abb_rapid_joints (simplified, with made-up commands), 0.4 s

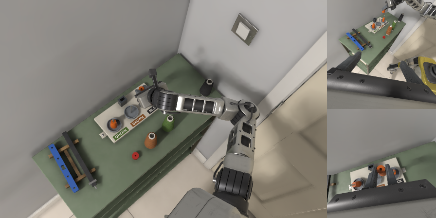R joints -15 69 22 120 -140 82 55, 421 -503 154, 54 -40 -74, -60 -80 0, 23. L joints 56 37 -30 108 -76 89 -28, 409 73 278, -5 -79 -62, -100 3 4, 110. Torso joints 436. Camera 270 7 1179, 4 -41 -91, -94 -31 10
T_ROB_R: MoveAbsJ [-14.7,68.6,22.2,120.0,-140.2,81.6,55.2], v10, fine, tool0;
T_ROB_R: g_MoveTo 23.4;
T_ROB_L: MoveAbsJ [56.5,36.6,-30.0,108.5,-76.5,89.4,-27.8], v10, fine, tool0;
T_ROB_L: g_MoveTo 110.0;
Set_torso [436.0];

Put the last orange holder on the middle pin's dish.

T_ROB_R: MoveAbsJ [-3.9,72.0,3.0,120.9,-142.4,76.7,61.0], v200, fine, tool0;
T_ROB_R: g_MoveTo 14.7;
